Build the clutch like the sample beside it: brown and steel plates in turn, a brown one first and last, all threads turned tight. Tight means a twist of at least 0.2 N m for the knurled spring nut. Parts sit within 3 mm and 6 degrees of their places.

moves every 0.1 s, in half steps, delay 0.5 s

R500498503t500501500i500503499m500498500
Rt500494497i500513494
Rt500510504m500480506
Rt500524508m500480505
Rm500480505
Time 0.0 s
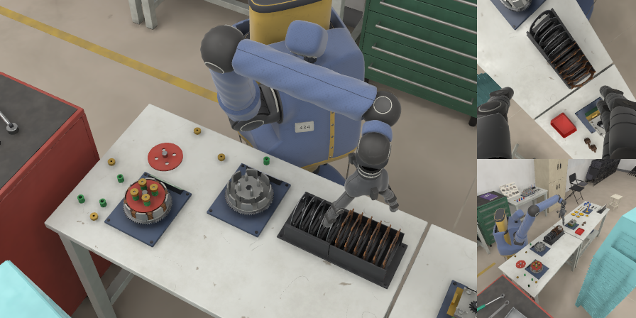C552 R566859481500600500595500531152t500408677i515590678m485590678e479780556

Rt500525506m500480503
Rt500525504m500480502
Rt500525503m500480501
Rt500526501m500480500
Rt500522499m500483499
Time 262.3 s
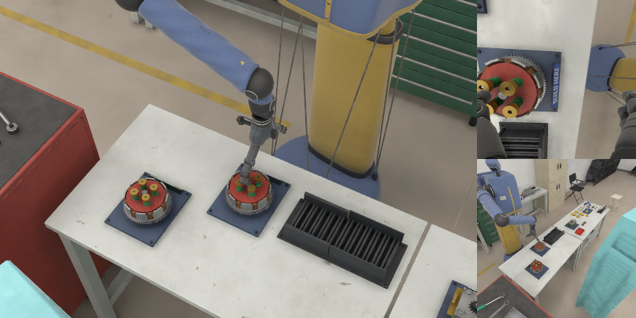C552 R504912569501600501551499586152t500382658i515619660m485619660e418774611

R533506532
R546506504t500508506
R545506483
R524506465t500508506
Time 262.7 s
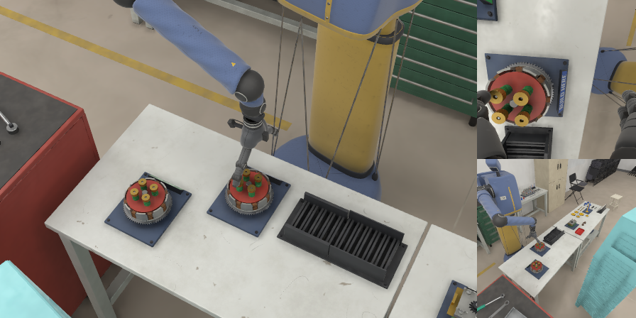C552 R497912569501600501550498587152t500380656i515619660m485619660e415773614

R498506459t500508506
R473506473
R460508495
R464508522t500505504
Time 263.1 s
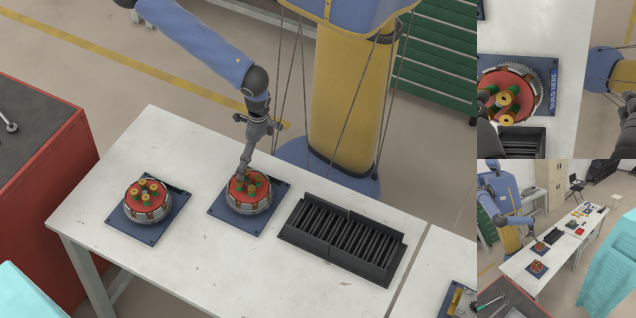C552 R502912573501600501551498586152t500380656i515619660m485619660e415774613

R481508542
R511506543e491508511
R534506534
R546506507
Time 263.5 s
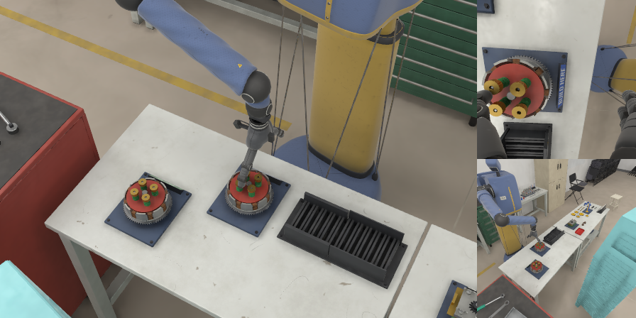C552 R500912566501600501550499586152t500383658i515619660m485619660e418774611

R545506483t500508506
R525506464
R498506459
R472508474
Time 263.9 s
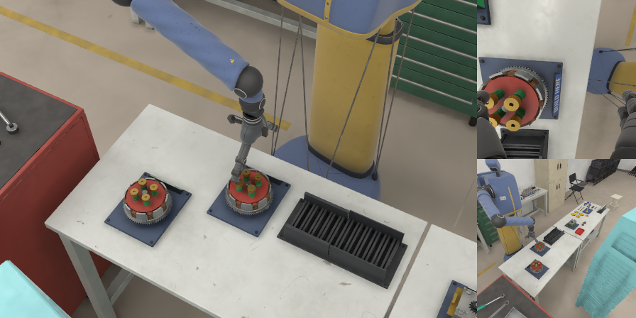C552 R498912573501600501551499586152t500380656i515619660m485619660e413773616

R458508494
R464508522e474500528
R481506542t500505504e475500526
R510506545
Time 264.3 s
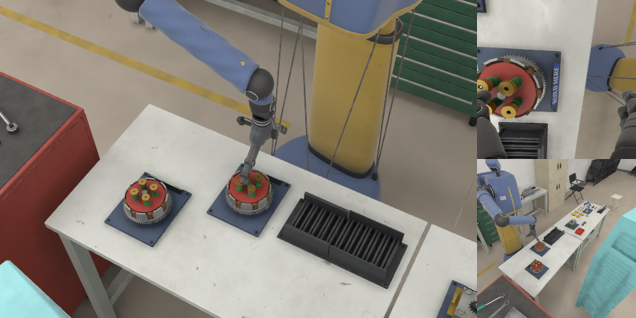C552 R504912569501600501551499586152t500383658i515619660m485619660e418775611

R534506534t500507505
R546506507t500508506
R544506482
R524506465
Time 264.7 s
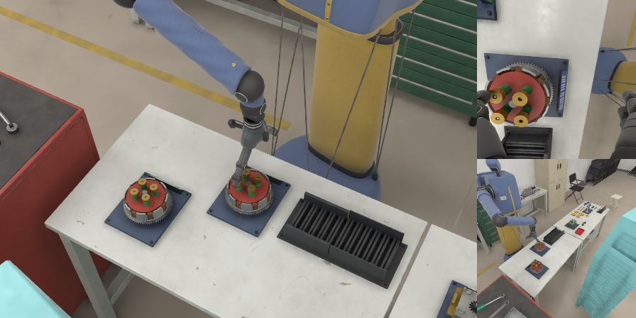C552 R497913569501600501550499587152t500380656i515619660m485619660e415773614

R500504459t500508506
R487490469
R487478484t500504503
R492480494t500501500
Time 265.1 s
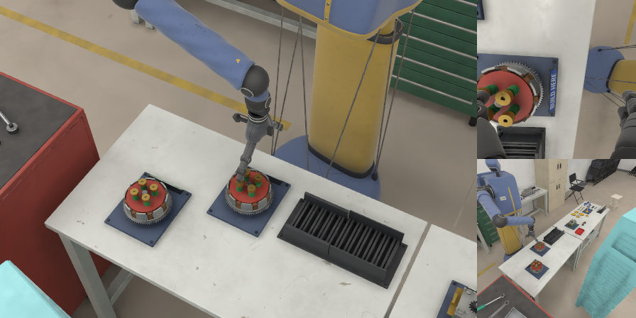C552 R502913573501600501551498586152t500380656i515619660m485619660e415774613

Rt500497498
R504496501t500494496
Rt500494496
R508498506
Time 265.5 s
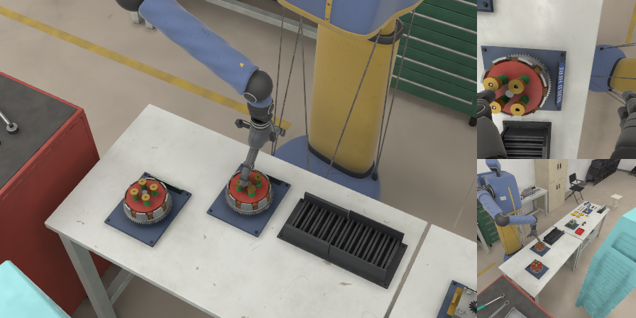C552 R502911567501600502551498586152t500387661i515619660m485619660e418774610

R523498535e499500502
R539498566
R541510570
R534522557
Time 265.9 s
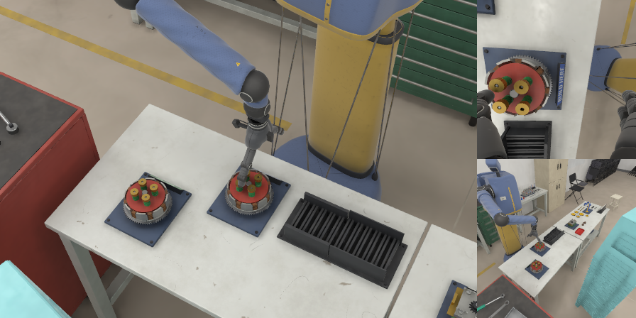C552 R501909566503600504551495586152t500384659i515619660m485619660e418772611

R514516511
R495510478t500503502
R474506475t500504503
R461506494t500504504
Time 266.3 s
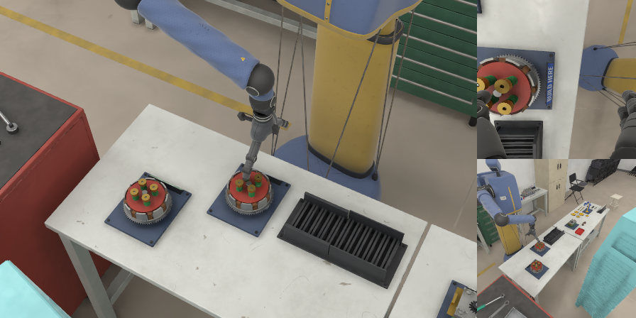C552 R507909575503600504551495586152t500381657i515619660m485619660e418772611

R465504520t500504504e473494530
R480502540t500505504
R507502542t500507505
R533502532t500508506
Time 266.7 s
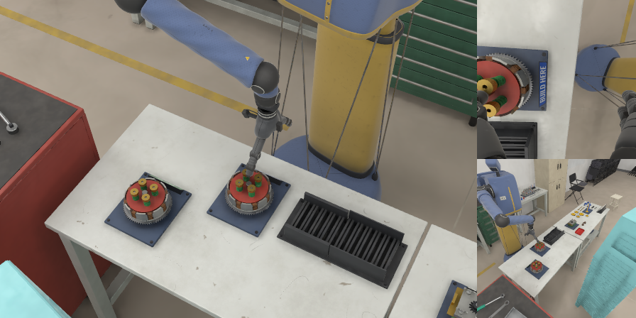C552 R508912577502600503551497586152t500379654i515619660m485619660e418776611

R545502506t500508507
R542504480t500509507
R522504461
R496506458
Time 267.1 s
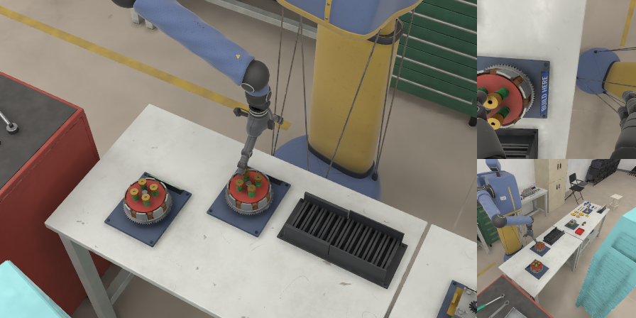C552 R502912581502600502550497586152t500377654i515619660m485619660e414774615

R470506473t500506505
R458508494
R462508521508500496500t500505504e473496530
R480506540
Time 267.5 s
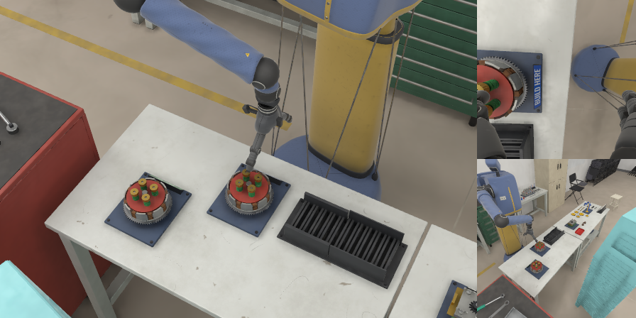C552 R510912581501600502551498586152t500380656i515619660m485619660e417776612

R508504543
R531504531
R543506505
R542506480
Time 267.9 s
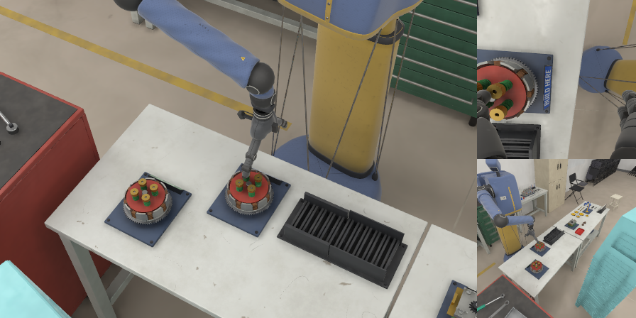C552 R504912577501600501550498587152t500381656i515619660m485619660e416775613

R522506464
R496506458
R470506473t500506505
R457508493t500505504
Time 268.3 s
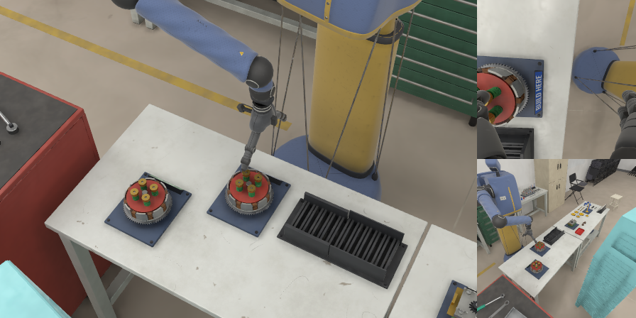C552 R506912584501600502551498586152t500380656i515619660m485619660e415775615

R461508522t500504503e470498533
R478506542
R508504543
R534504531
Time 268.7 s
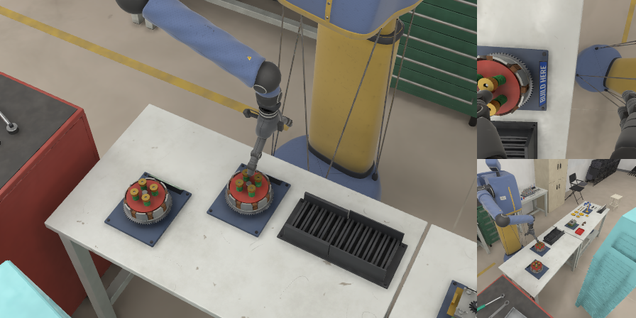C552 R508912577501600502551498586152t500383658i515619660m485619660e419776610

R545506506t500508506
R542506480
R521506463t500508506
R496506458
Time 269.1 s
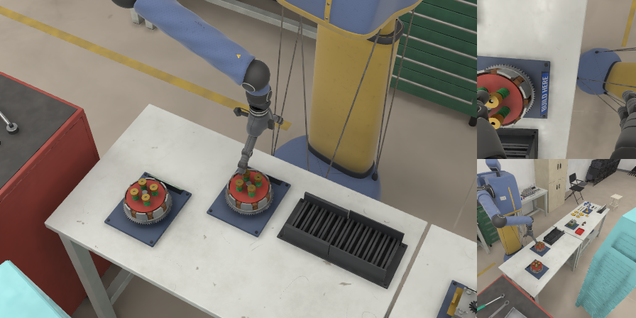C552 R502912581501600502550498587152t500380656i515619660m485619660e414774615

R470508473e487494513
R457508493
R461508522t500504503
R480506540
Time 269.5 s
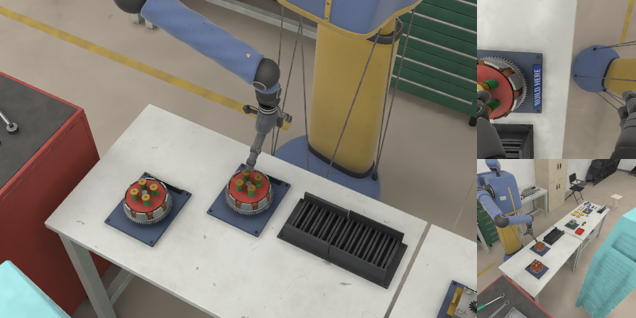C552 R510912581501600502551498586152t500381657i515619660m485619660e418777611

R508504543
R533504532
R543506505
R542506480t500508506
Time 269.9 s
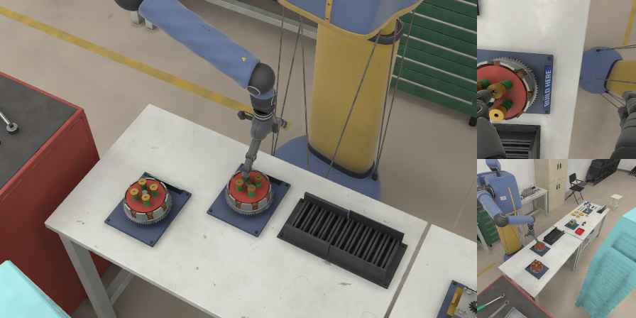C552 R504912577501600502550498587152t500381657i515619660m485619660e417774612

R521506463
R496506458e505496494
R470508473
R457508493
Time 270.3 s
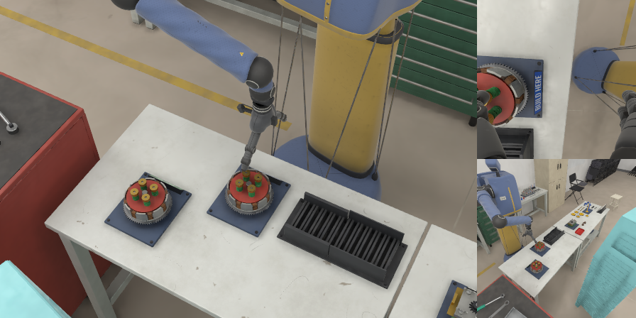C552 R506912584501600502551498586152t500380655i515619660m485619660e415776615

R461508522t500504504
R480506540t500505504
R507506542
R531506531
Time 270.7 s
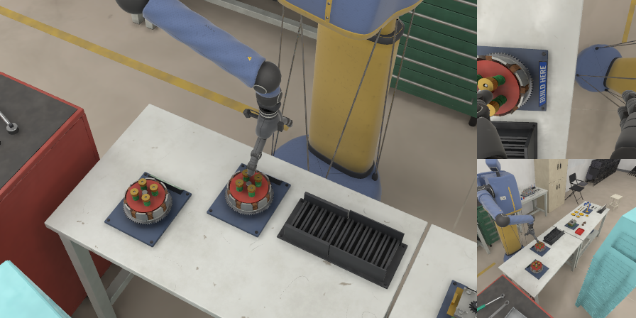C552 R509912577501600501551498586152t500384658i515619660m485619660e419776610

R545504506
R542504480t500508506
R522506464t500508506
R499504457e506496492
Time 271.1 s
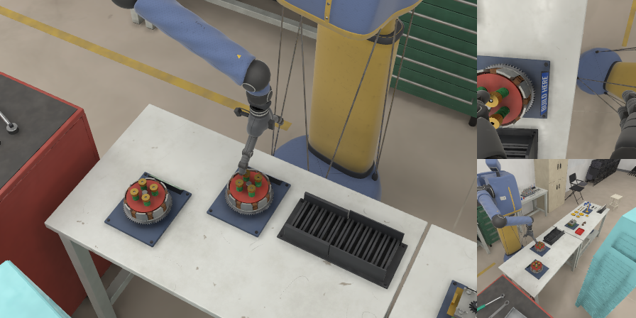C552 R502913581501600501550498587152t500380656i515619660m485619660e414775615

R487490469
R484478482
R489480491t500499500
Rt500497498
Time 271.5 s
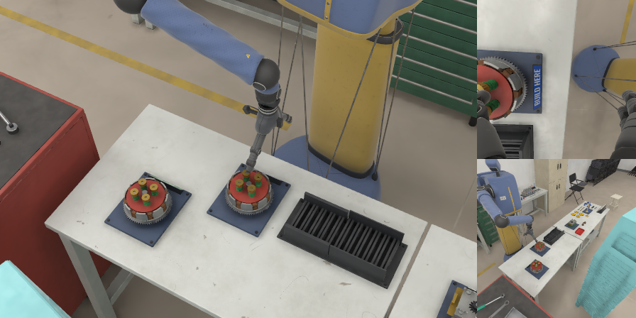C552 R509912582501600502551498586152t500381656i515619660m485619660e418777611

Rt500495496
Rt500495496
hold
hold
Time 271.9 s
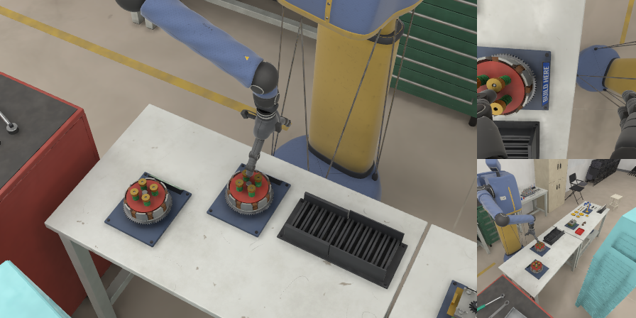C552 R507910576502600504551496586152t500387661i515619660m485619660e419774610

R527500486
R552502475
R554512475499500502500
R538522482
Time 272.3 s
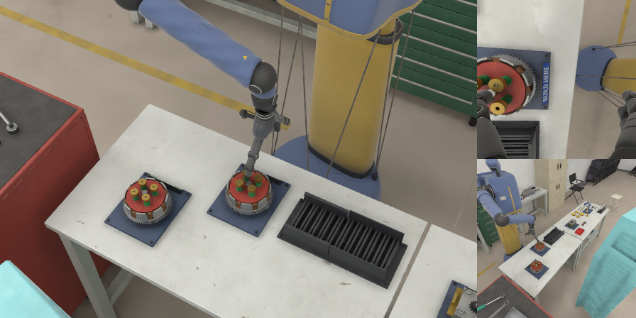C552 R507909576503600505551494586152t500383658i515619660m485619660e418773611

R501518493
R471510504
R465504526t500503503e467496530
R480502543t500504503e473500527
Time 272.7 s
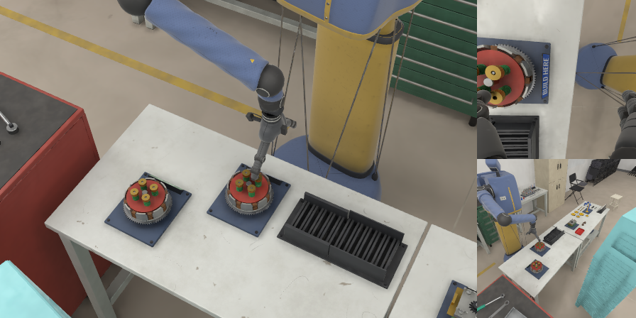C552 R514910572503600505551494586152t500381657i515619660m485619660e422775607

R510502545e486510514
R535502537t500507505e507514495
R548502508t500508507
R545504483t500509508
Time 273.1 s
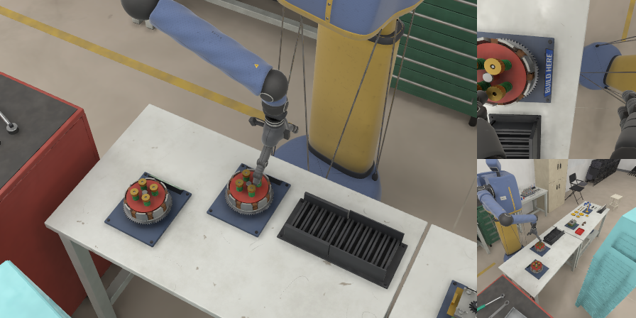C552 R513912571502600503550496586152t500378654i515619660m485619660e424777605

R521506465t500509507
R496506461
R472506474t500508506
R459506497
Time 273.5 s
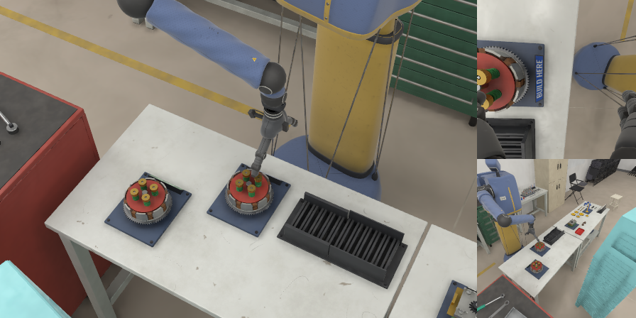C552 R515912578502600502552497586152t500377653i515619660m485619660e422777607

R462506523t500506505
R481506542
R510506545e491510511
R535506537t500508506e508510494
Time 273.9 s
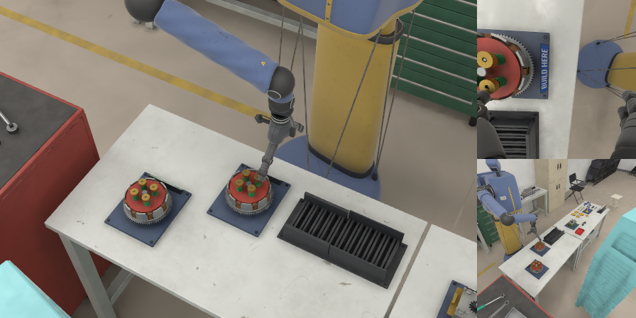C552 R517912571501600501551499586152t500382656i515619660m485619660e427777603

R548504511t500509507
R544506485
R521508465t500509506
R495508462
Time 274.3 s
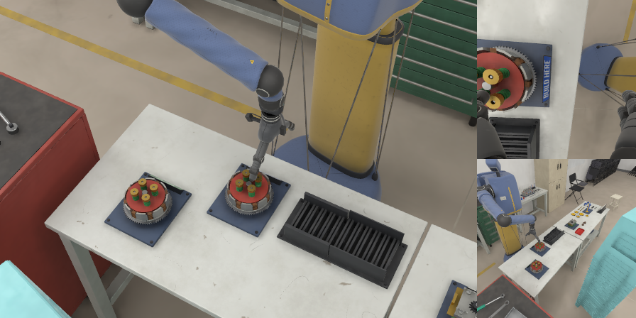C552 R511912575501600502550498586152t500380655i515619660m485619660e421776608

R472508474
R459508497
R462508523t500505504
R481508542t500505504
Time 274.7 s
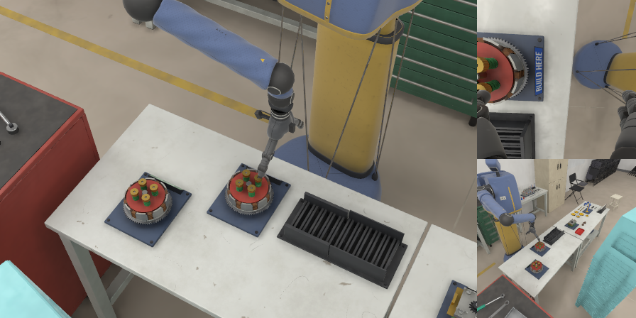C552 R519912575501600501552499586152t500381656i515619660m485619660e426777603

R510506545t500505505
R533506535
R545506511t500508506e520514483
R543506486e529508475
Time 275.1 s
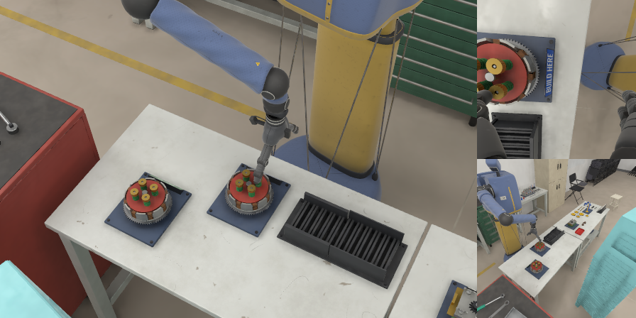C552 R513912571500600501550499587152t500383657i515619660m485619660e425776605

R521508465t500509506
R496508461t500508506
R471506476
R459508497
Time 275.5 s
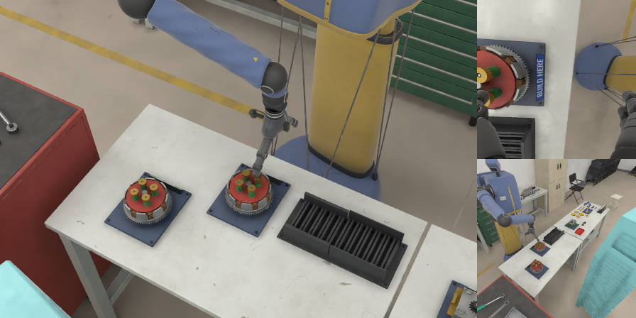C552 R515912578501600501551499586152t500379656i515619660m485619660e422778607

R462508523
R480506543
R509506546
R535506537
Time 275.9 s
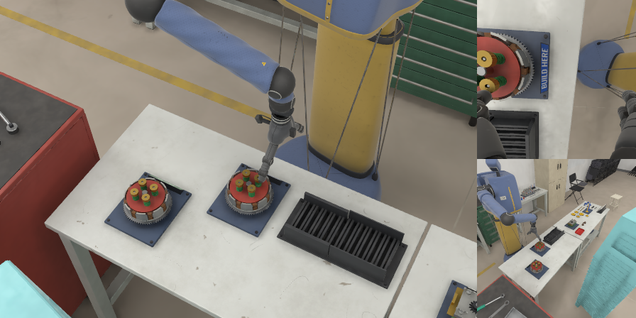C552 R518912571500600501551499586152t500382657i515619660m485619660e427777602

R548506511
R542506483t500509507e529508475
R521508465
R496508461
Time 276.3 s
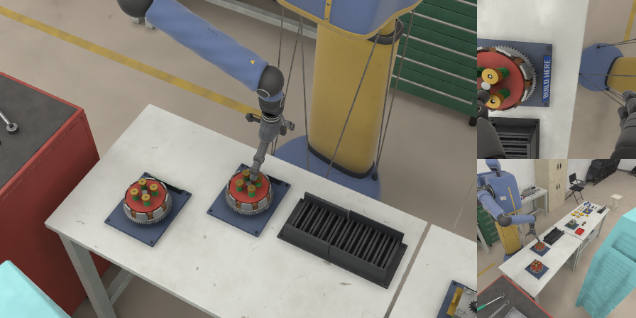C552 R511913575501600501550498586152t500380656i515619660m485619660e422776607

R471508476
R456508497
R461508525t500506504
R479506545t500506504
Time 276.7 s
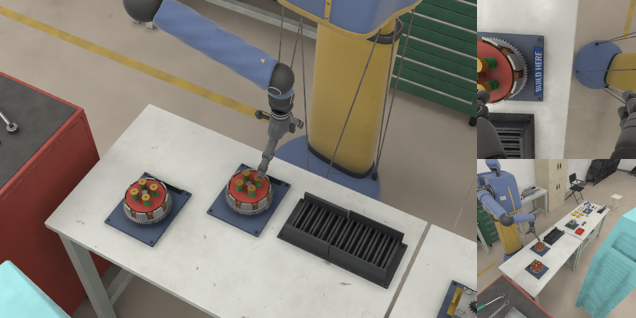C552 R518912576501600501552499586152t500381656i515619660m485619660e426778604

R509506549
R533506538
R546506510
R542506483t500509507e529508475
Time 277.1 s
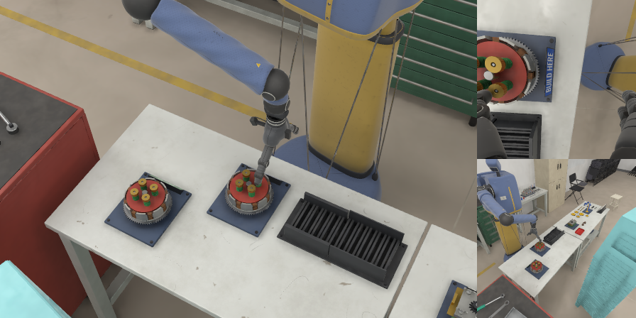C552 R513913570500600501550499587152t500382657i515619660m485619660e425776604

R521506465t500509507
R499504460
R486490470t500507505
R485478487
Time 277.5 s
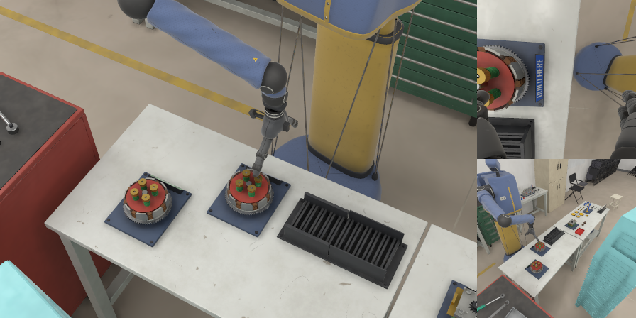C552 R515913578501600501551499586152t500380655i515619660m485619660e422778607

R490480497t500501500
Rt500497498
Rt500494496
Rt500494496
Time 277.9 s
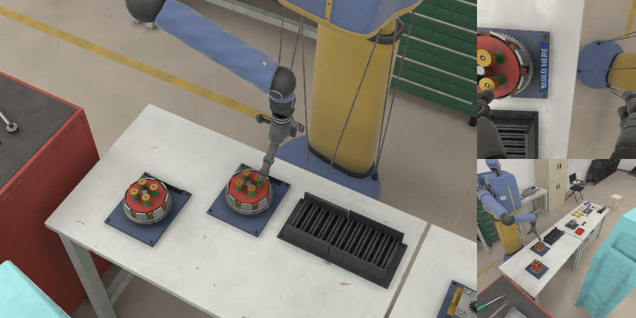C552 R518912571500600501551499586152t500386660i515619660m485619660e428777602

R503496500t500501502i500495503m500495503
R503480500t500511509i500487508m500487508
R500464500t500512510
R498468499t500512509i500490507m500490507
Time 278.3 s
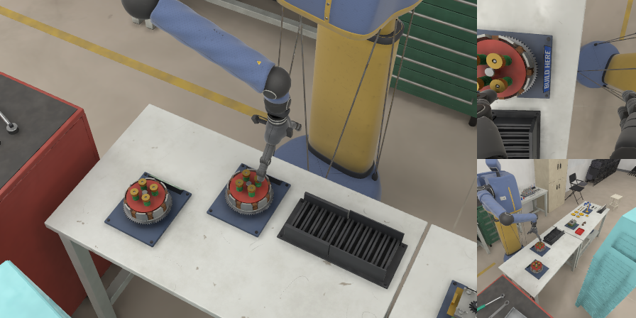C552 R516909570502600504551495586152t500387661i515619660m485619660e426775603

R498480496500498500500t500511508i500488508m500488508
R495490493500496500500t500511507i500488508m500488508
R492490491500494500500t500511506i500487508m500487508
R489492488500492500500t500510503i500488505m500488505
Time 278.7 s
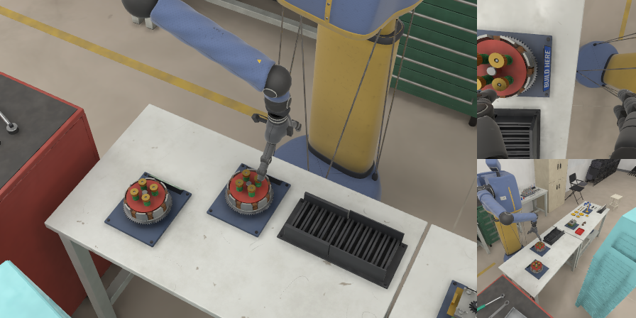C552 R516906570503600504551495586152t500390664i515611665m485611665e425774604

R486492486500488500500t500508502i500488503m500488503
R486492486499484502500i500489501m500490501
R486492486499480502500t500501500i500488500m500488500e501482498
R486494486500478500500t500503500i500489500m500489500e501484498
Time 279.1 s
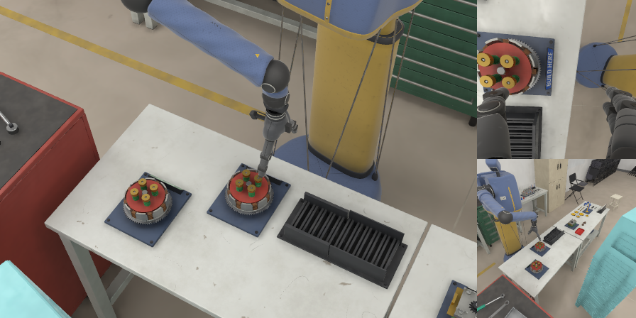C552 R515903569503600504549495587152t500402673i515599673m485599673e424770604

R486496486500476500500t500510500i500489500m500489500e498484499
R486496486499476502500t500511500i500489500m500489500
R484494484497474500500t500510500i500489500m500489500
R484494484498474499500t500508500i500489500m500489500
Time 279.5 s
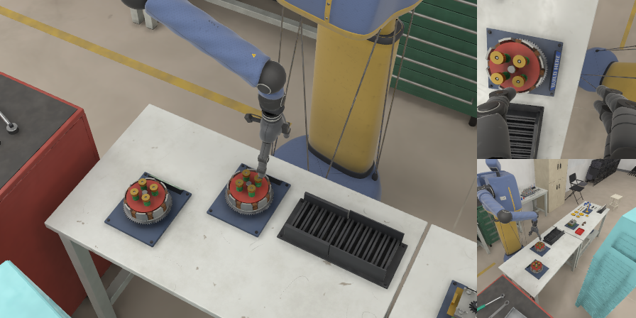C552 R511901566502600504540495592146t500413677i515582678m485582678e423768605

R483496486500474500500t500508500i500489500m500489500
R483496486499474502500t500508500i500489500m500488500
R484494484497474500500t500509499i500488500m500488500
R484494484497474500500t500510500i500488500m500488500
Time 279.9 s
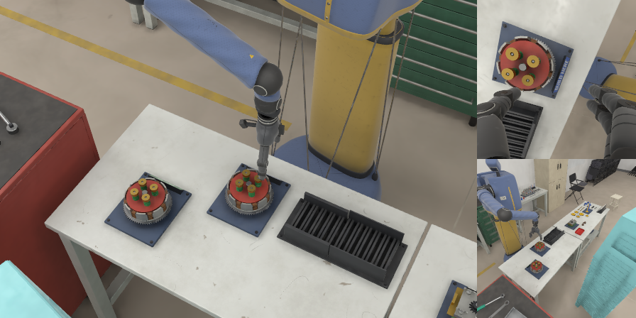C552 R507900562501600504522496597122t500423677i515567678m485568678e424763604

R484496484500474500500t500510500i500488500m500488500
R484498484500476500500t500510500i500488500m500488500
R484498484497476500500t500510500i500488500m500488500
R484496484497474500500t500510500i500488500m500488500
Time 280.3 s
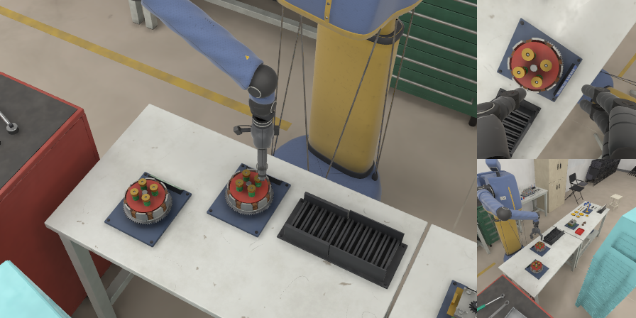C552 R503900559500600503502497600098t500433677i515554678m485554678e423760605

R483496483500474500500t500512500i500487500m500487500
R484496484500474500500t500512500i500487500m500487500e499482502
R484498484498474499500t500512500i500487500m500487500
R483498486497474500500t500513500i500494500m500494500
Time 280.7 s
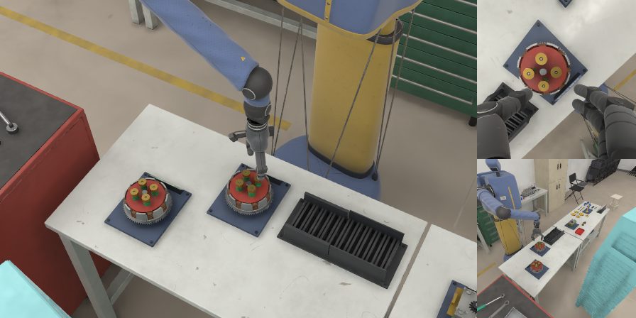C552 R499899556500600503483497599071t500446677i515540678m485540678e423758605

R485498487497476500500t500513500i500495500m500495500
R486498486500478500500t500513500
R486498486500478500500t500502499i500498499m500498499
R486498486498480499500t500503498i500496498m500496498
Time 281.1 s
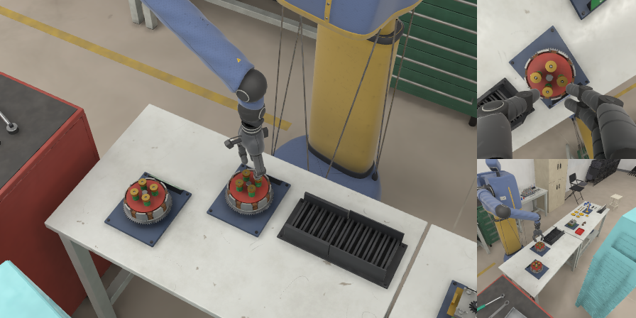C552 R495899552500600502464498593042t500460677i515524678m485524678e423754606

R486500486498484499500t500504500i500499500m500499500
R485502487500488500500t500504501i500501501m500501501
R485502487500490500500t500503501
R490502490t500502500i500499500m500499500
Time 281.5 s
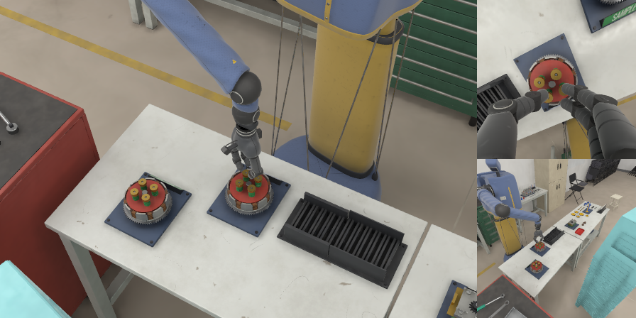C552 R491899549500600501447499585020t500475677i515518678m485518678e423752606

R494504492499498502500t500503500i500501500m500500499
R497508495t500502500i500501500m500501500
R501510498i500501500m500501500
R503512500
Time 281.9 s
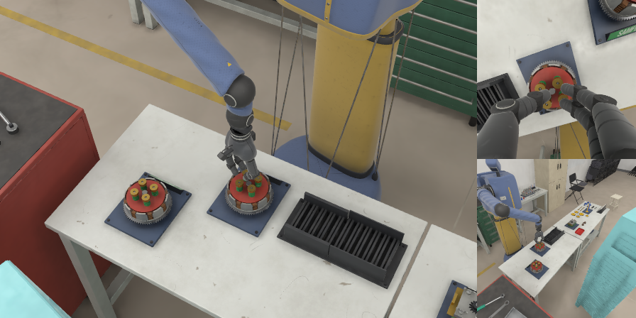C552 R487900546500600501438500578016t500478677i515517678m485517678e423751606

R503512500
R503510500
R503510503
R503510503
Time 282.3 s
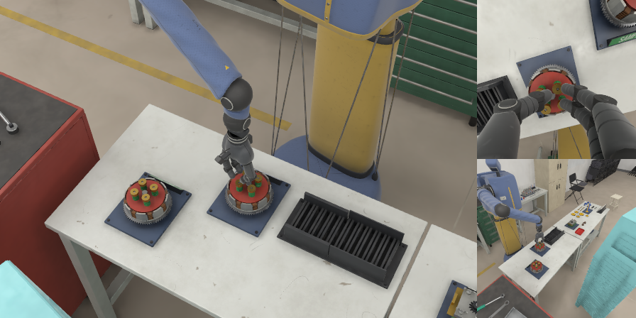C552 R485902544500600500437500577014t500481677i515518678m485517678e423752606

R503508500
R503504500
hold
hold
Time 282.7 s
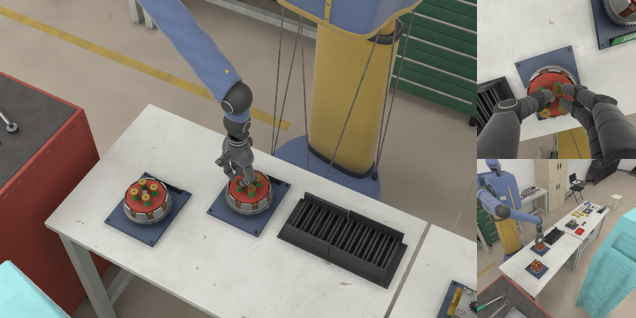C552 R485904544500600500437500577014t500481677i515518678m485517678e423754606

hold
R504500501500498500500t500501500i500499500
R506502499t500507497i500494498m500495498
R504504501t500504500i500496500m500497500
